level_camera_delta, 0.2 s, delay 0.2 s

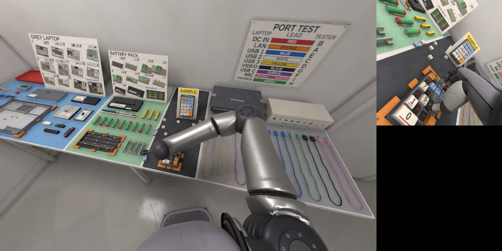R -88 572 297, 0 100 -1, 17 1 99, 16, tips 14 21 90, 13 61 94, 5 37 62, -8 34 55. Base. Head -8 52. Camera 618, 0 79 61, 100 0 0

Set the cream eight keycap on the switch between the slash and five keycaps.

R471500593501499499499t500500500i500498498m500500500r500500500 B500500500
